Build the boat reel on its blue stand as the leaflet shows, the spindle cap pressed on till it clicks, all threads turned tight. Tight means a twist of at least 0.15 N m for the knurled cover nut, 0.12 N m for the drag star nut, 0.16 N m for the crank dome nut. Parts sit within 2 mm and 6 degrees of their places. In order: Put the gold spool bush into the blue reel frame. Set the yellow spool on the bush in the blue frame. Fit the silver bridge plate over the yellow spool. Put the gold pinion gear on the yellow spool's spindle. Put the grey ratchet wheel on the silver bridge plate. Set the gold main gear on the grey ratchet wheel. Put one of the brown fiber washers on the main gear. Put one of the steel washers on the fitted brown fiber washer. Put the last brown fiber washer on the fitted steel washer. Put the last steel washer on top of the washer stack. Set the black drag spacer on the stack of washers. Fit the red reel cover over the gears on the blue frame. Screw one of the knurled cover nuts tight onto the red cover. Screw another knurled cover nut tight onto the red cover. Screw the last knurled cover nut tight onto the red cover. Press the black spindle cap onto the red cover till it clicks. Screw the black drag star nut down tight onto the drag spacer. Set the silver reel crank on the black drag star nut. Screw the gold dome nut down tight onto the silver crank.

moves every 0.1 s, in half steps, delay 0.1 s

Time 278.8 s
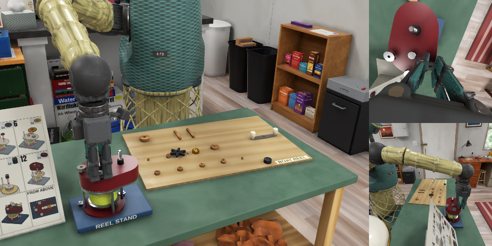C525 R452621439500600499528499404017e404536546

R498500501501608502500
R498500501501608502500e518484505
R498500501501608502500
R498500501500608500500
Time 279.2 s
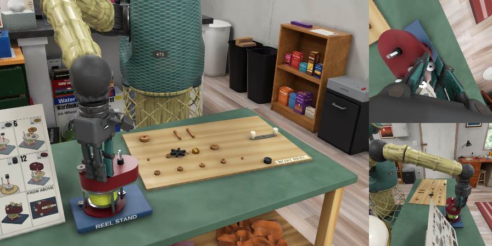C525 R452621438500600499451499413017e408533547

R499500503500610500500
R499500503501612502500e522484505
R497500504501614502500
R497500504502612499500
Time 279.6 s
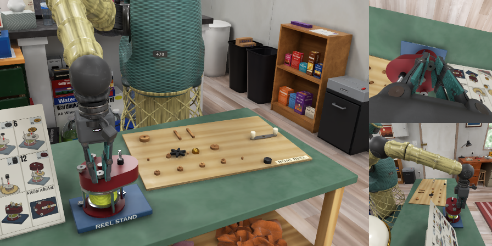C525 R452621438500600499403500477017e412529548

R497500504502612499500
R499500503503612501500
R499500503501612502500e530488503
R499500503501614502500
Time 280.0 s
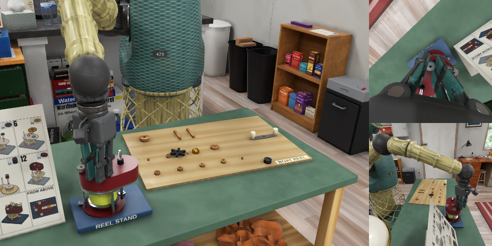C525 R452621438500600499418501557017e419526549

R497500504501612502500
R497500504501612502500
R499500503501612502500
R499500503500612500500e533492504
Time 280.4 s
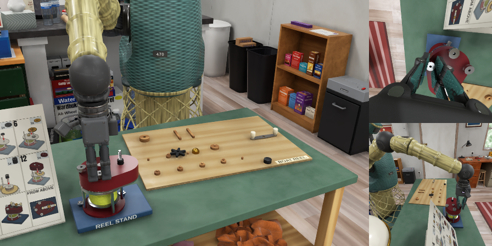C525 R452621438500600499497501600017e428523550

R499500503500612500500
R496500502500614500500
R498500501501610502500
R498500501501594502500e528502502
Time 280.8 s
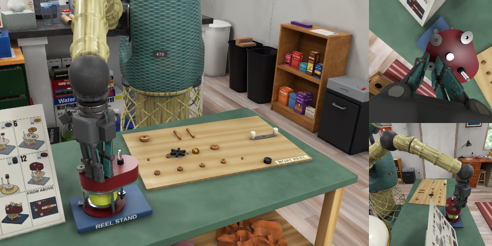C525 R452621439500600499565501576017e433522551

R498500501501572502500
R496500502500540500500
R498500501500514500500
hold
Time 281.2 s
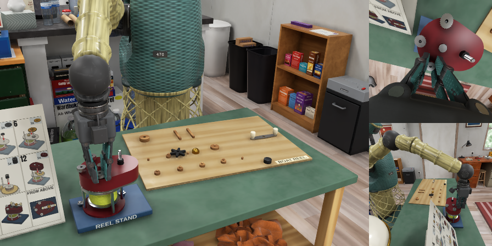C525 R452621439500600499591500541017e438522552

hold
R500500500500500500500
hold
hold
hold
R500500500500500500500
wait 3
R500500500500500500510
R500500500500500500507
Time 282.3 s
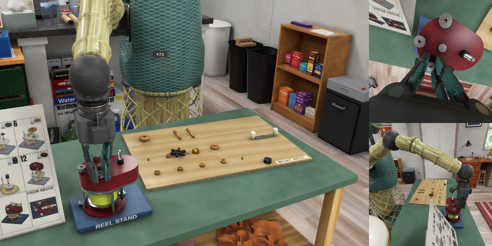C525 R452621439500600499592500540017e438522552

hold
hold
hold
R500500500500488500500
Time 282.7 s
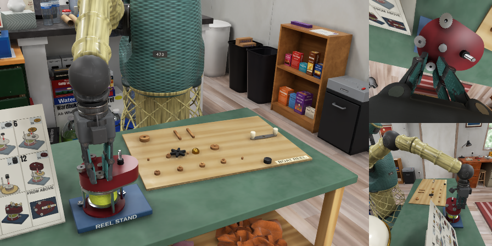C525 R452621439500600499592500540024e438522552

R498500501501472502500
R498500501501446502500
R501500502500414500500
R500500500500394500500
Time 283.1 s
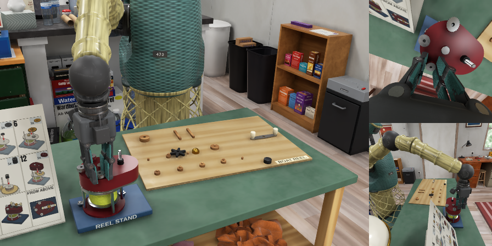C525 R452621439499600499581501559024e436522551

R500500500500390500500
R501500502500390500500e457506494
R501500502500390500500
R500498500500388500500
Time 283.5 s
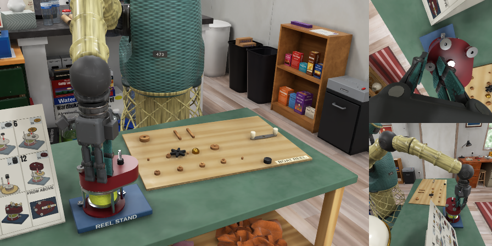C525 R452621439499600499514501599024e429523551

R500500500502388499500
R501500502502390499500
R500500500500390500500
R500498500500388500500e466514494
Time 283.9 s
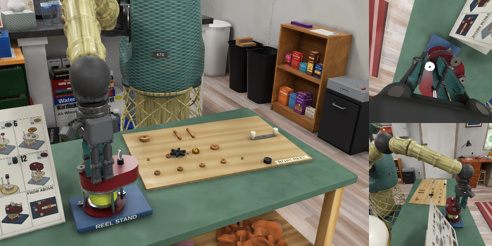C525 R451621439500600499429500570024e420526549

R503498501500390500500
R502500499500390500500
R500502500500390500500
R501500502500390500500e469518495
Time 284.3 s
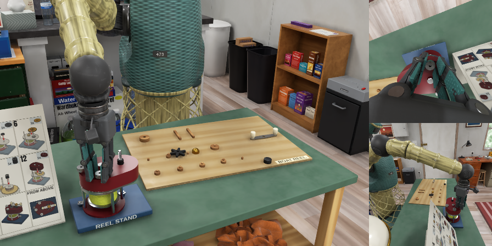C525 R452621439500600499400500496024e414529548

R500498500500388500500
R500500500500388500500
R502500499500390500500
R503498501500390500500
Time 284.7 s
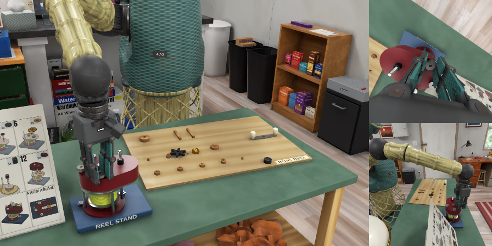C525 R451621439500600499428499431024e410532547

R501498502500390500500e476520496
R500500500500390500500
R500502500500392500500
R500500500500408500500
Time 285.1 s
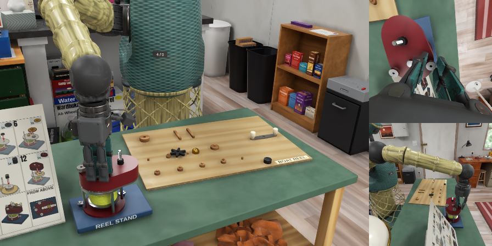C525 R451621439499600499512500401024e405536547

R501498502500436500500
R500498500500464500500
R500500500
hold
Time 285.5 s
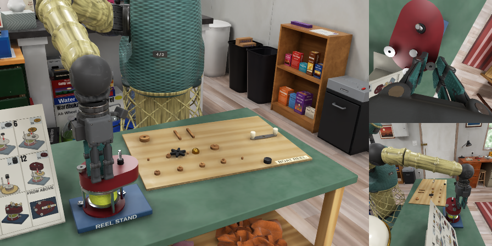C525 R451621439499600499550500413024e404537546

hold
R501500502500500500484
hold
hold
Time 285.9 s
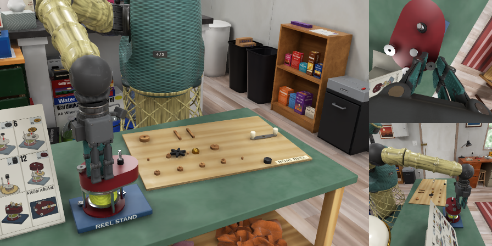C525 R452621439500600499551500414017e404537546

R501498502
R501498502500524500500e498500501
R501498502500564500500
R501498502500592500500
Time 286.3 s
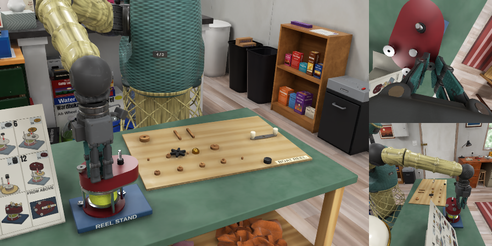C525 R451621438500600499539499408016e404537546

R501498502500602500500
R501498502500604500500e514486502
R501498502500604500500
R499498503500604500500
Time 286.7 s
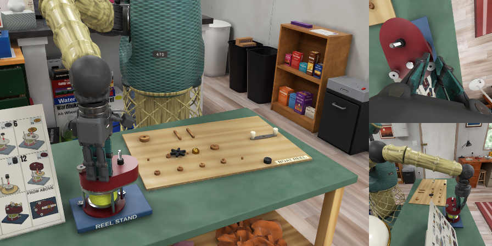C525 R452621438500600499476499403016e407534547

R499498503500604500500
R499498503500604500500e519484502
R501498502500604500500
R499498503500604500500
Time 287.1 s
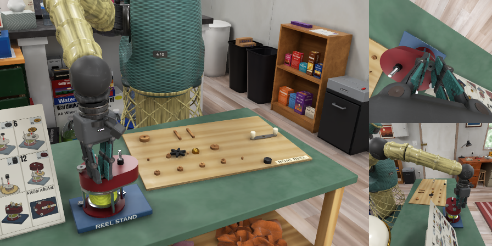C525 R452621438500600499410499456016e412530548

R499498503502604499500
R499500503502604499500e523490502
R499500503500604500500
R499500503500604500500
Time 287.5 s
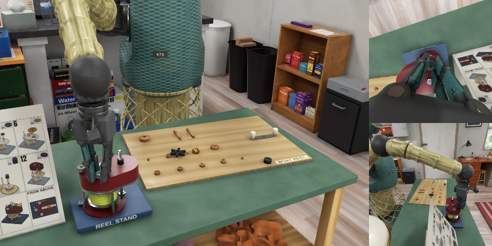C525 R452621438500600499402500521016e416527549

R499500503503602501500e527490505
R498500501503594501500
R498500501500576500500
R498500501500564500500
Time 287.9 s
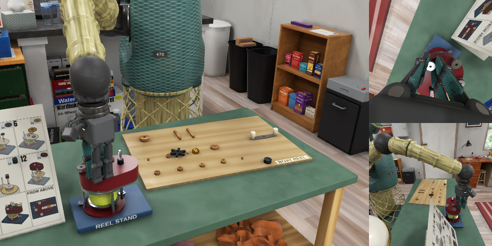C525 R452621438500600499448501585016e423525550

R498500501501560502500
R498500501501552502500
R498498501500536500500
R498498501500526500500
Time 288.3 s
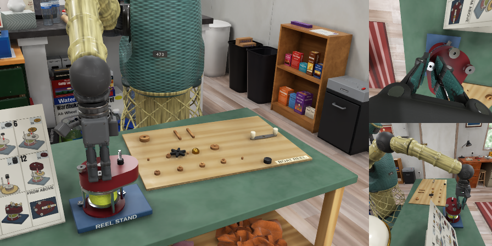C525 R452621438500600499481501598016e426524550

R500500500500492500500
hold
hold
hold
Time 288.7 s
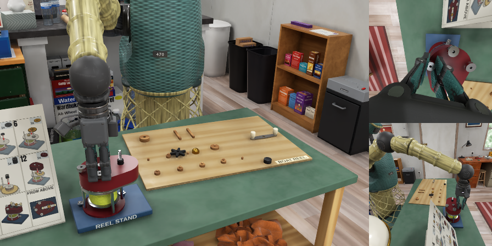C525 R452621438500600499484501599016e426524550

hold
R500498500500504500500
R500498500500508500500
R500498500500512500500
R500498500500514500500
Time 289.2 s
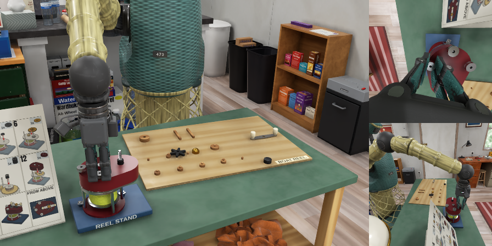C525 R452621438500600499486501599016e427524550

R500498500500516500500
R500498500500514500500
hold
hold
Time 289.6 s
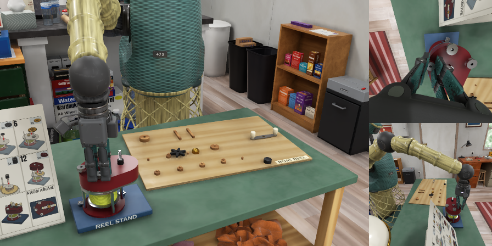C525 R452621438500600499495501600016e427524550

R500498500500504500510
R500498500500504500508
hold
R501500502
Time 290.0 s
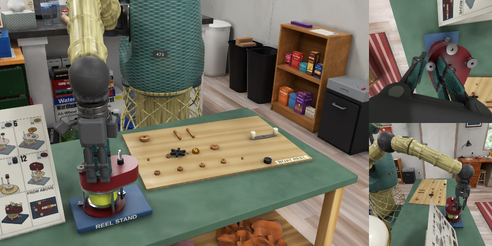C525 R452621438500600499496501600024e428524550

R501498502
R500486500
R503470501
R515446508498494501500
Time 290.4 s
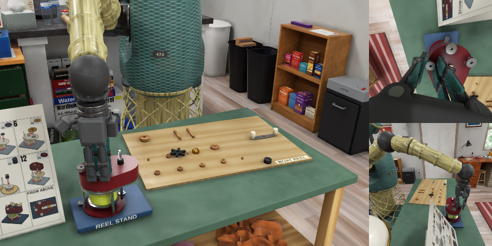C525 R452619438500600499497501600024e428522551

R532430520498490501500
R557434537500488500500e517448527
R579454549501486502503e525450530
R591478557501484502500
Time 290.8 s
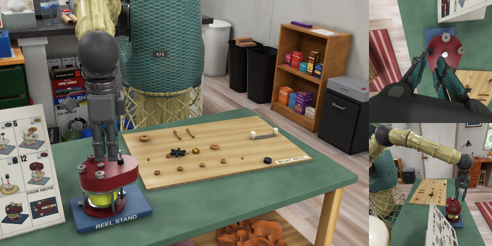C525 R461607444500600498489502599024e432511557

R596492558502486499500
R597502560502486499500
R594508559500486500500
R595516561500486500500
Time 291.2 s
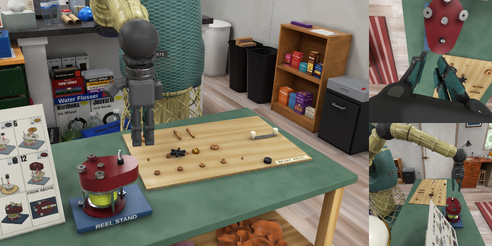C525 R479605455500600499480501598027e439505561

R595516561502486499500e542486518
R594520559502486499503e541492516
R594522557502486499500e545494516
R594522559500484500500e550496516
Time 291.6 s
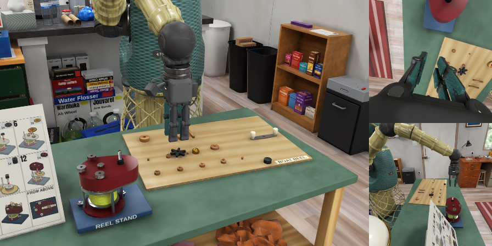C525 R502610469500600499468501595029e452501567

R594520559500484500500e549498519
R594520559500486500500e547504515
R594522557502486499500e530510503
R594522557502486499500e524514500
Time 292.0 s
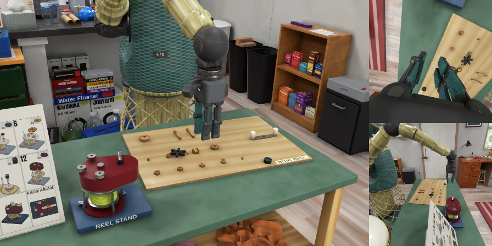C525 R522614481499600499458501591030e461502569

R592526558500486500503e522520494
R593528560500486500503e517528490
R594528557499486498500e515536480
R591536557502484499500e517544479
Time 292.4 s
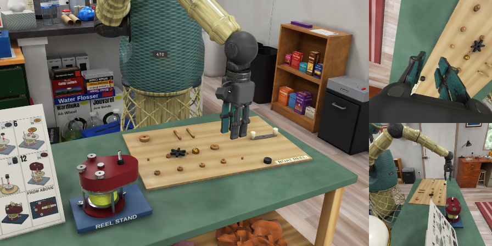C525 R543620494499600499449500586033e466507567

R587542554502484499500e524550480
R585554553500486500500e523562474
R579560549499486498500e518572467
R563570539501486497500e513578467
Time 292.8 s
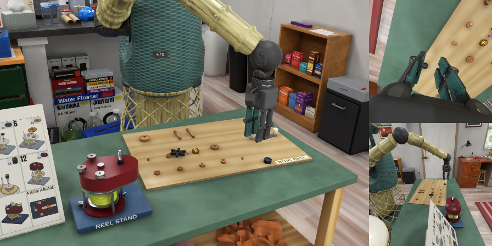C525 R559628504499600499440500580033e470516564

R544574528499488498500e511574473
R525560515499492498500e509552482
R510540506e506528490
R501518502500498500500
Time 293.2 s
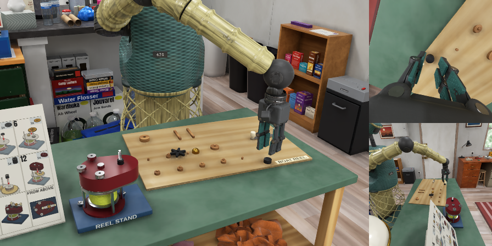C525 R570643510500600499434500575033e473531558

hold
hold
hold
R499506498
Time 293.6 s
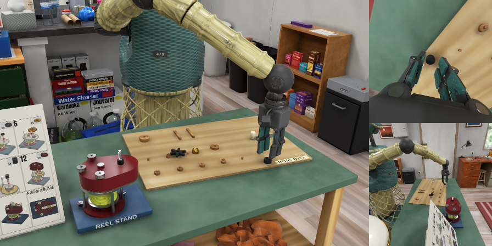C525 R570645510500600499433500574033e474533558

R498516496
R498526496e492526488
R499528498e484538481
R499524498e489530485
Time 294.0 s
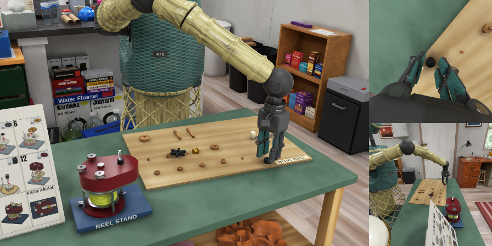C525 R569650510500600500433500574033e472538555

R500514500
hold
R501502502
hold
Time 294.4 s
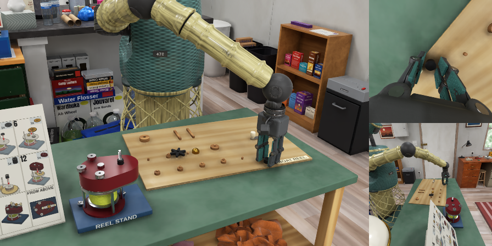C525 R570652510500600499433500574033e472540555

R500500500499500498478
hold
hold
hold
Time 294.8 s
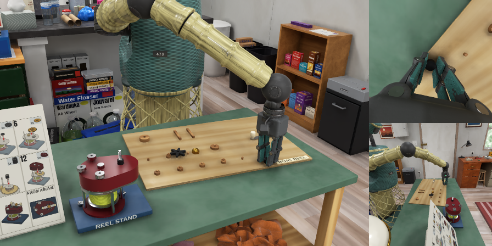C525 R569652510500600499433501574022e472539555

hold
hold
R498488501
R495472498500502500500
R485448492500504500500
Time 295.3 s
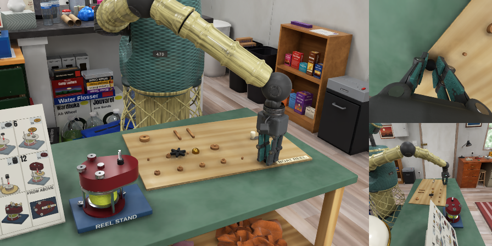C525 R569649509500600499434501575022e471537555

R472432487501504502500e468460502
R451424477501506502500e450456497
R435428466502506499500
R424434461502506499500
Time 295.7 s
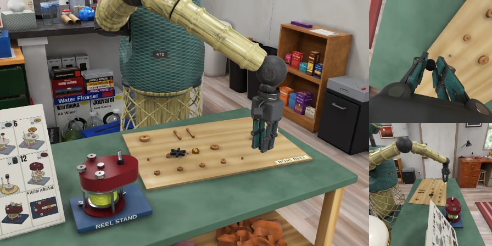C525 R562636506500600499436501577022e465530555

R419442459501506502500
R416450458501506502500e431470495
R415456456500506500500e428476492
R412462455500506500500e429480494
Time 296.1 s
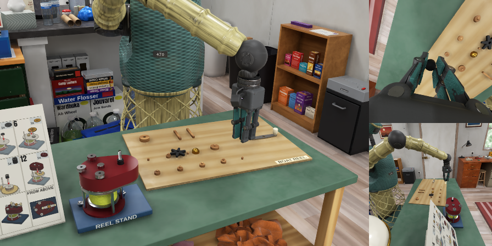C525 R544624497500600499440501580022e450521555

R411462456501506502500e433480499
R412464455501506502500e436484500
R410466454500506500500e436484500
R407470453500506500500e438486500
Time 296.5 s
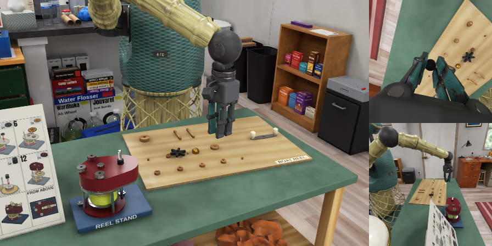C525 R522616486500600499444501583022e431516554

R409470452501506502500e439490502
R412468453501506502500e444492502
R410468454500506500500e444492504
R410468454500506500500e445494506
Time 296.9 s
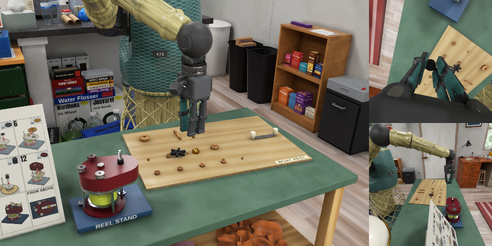C525 R502609476500600500447500585022e418514555

R409468452500506500500e447498505
R409470452499506503500e451500503
R410474454499506503500e453504503
R408476455500506500500
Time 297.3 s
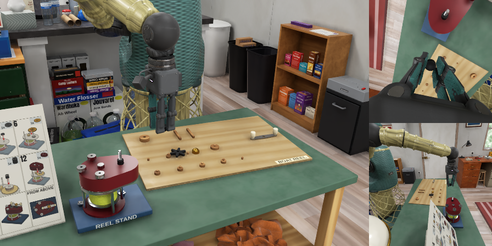C525 R485603467500600499451501587022e410514555

R407480453500506500500
R406488451500506500500e462512500
R408500451499506503500e463522496
R412520453499506503500
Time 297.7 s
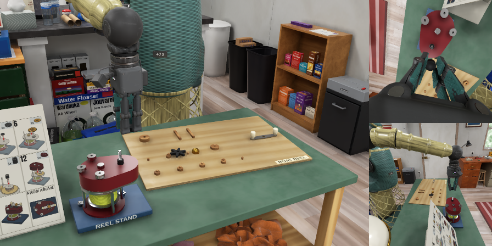C525 R464600457500600500455500589022e400515556

R421540460500506500500
R449562476500506500500
R476572487e490536487
R496560495e496528491
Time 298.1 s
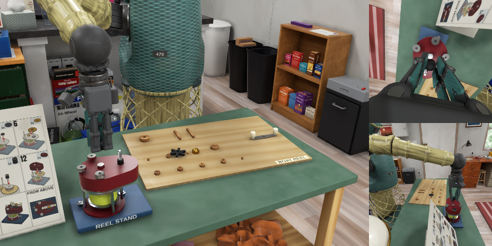C525 R450610450500600500459500591022e395522554

R500538500e497516495
R501514502
R501504502
hold
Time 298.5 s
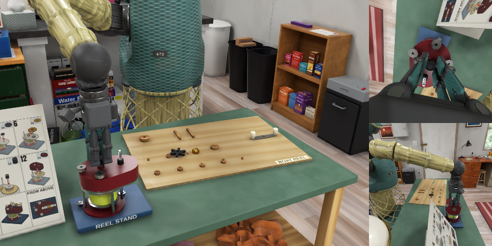C525 R450617450500600500459500591022e394527552

hold
hold
R502500499
R502502499
R502506499500502500500
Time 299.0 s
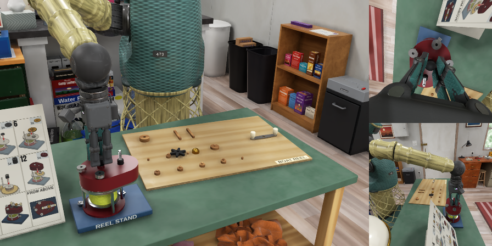C525 R450617450500600500459500591022e394527552

R500506500
R500506500
R501504502
R501504502
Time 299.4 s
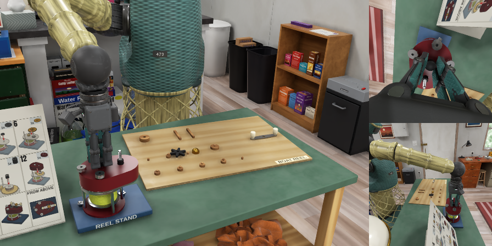C525 R450619450500600500459500591022e394527551

R500502500
R500504500
R502504499
R502506499
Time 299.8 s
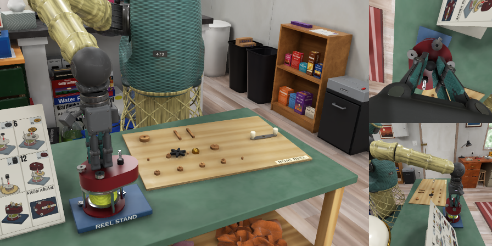C525 R450620450500600500459500591022e394528551

R500508500
R500512500
R500512500
R500516500
